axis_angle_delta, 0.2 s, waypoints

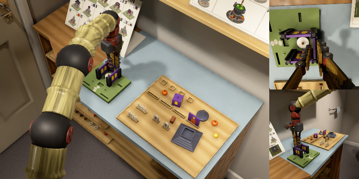R 818 63 81, 1 0 -100, 91 -40 1, 14. Base. Camera -185 -347 1305, 58 18 -80, 29 -96 0

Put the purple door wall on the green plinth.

position: 0.1 0.0 1.5
